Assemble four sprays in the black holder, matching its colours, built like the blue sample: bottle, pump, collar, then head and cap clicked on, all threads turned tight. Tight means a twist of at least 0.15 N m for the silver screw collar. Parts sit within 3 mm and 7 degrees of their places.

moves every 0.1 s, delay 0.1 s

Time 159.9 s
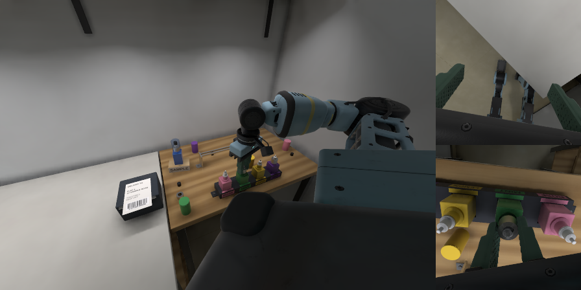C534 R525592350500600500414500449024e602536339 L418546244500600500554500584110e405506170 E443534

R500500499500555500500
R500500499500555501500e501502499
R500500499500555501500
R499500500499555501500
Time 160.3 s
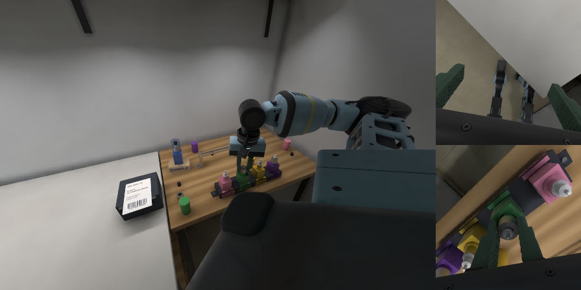C534 R525591350500600501404500529024e602536339 L418546244500600500553500584110e405506170 E443534

R499500500499555501500
R499500500499555500500
R499500500500555500500
R499500500500555501500e500502500
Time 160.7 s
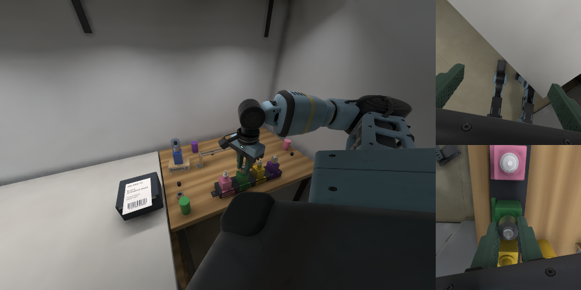C534 R525591350501600500456500590024e602535339 L418546244500600500554500584110e405506170 E443534

R500500500500555501500
R500500500500555501500
R500500500500555501500
R499500500500555501500
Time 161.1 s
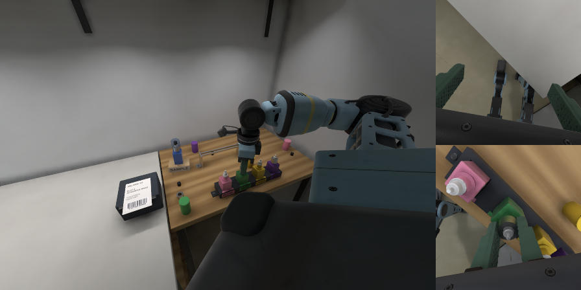C534 R525592350500600500536500593024e602535339 L418546244500600500554500584110e405506170 E443534

R499500500500554501500e500502500
R499500500500555501500
R500500500500555501500
R500500500500555501500
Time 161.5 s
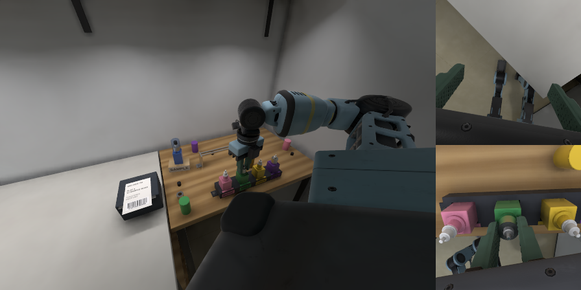C534 R525591349500600500593500538024e602534339 L418545244500600500554500584110e405506170 E443534

R500500500500555501500
R500500500500555501500e499502500
R500500500500555500500
R500500501500555500500
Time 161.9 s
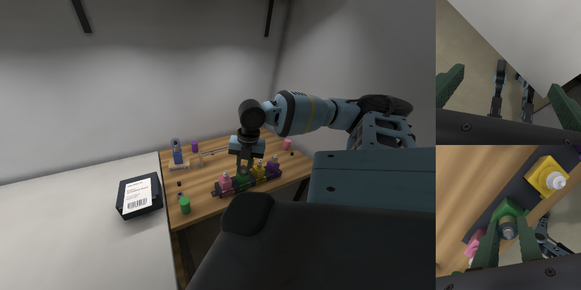C534 R525592349500600500591500458024e602535339 L418546244500600500554500584110e405506170 E443534

R500501501500555501500
R500500500500555501500
R500500500500551500500e501502500
R499500500500532500500
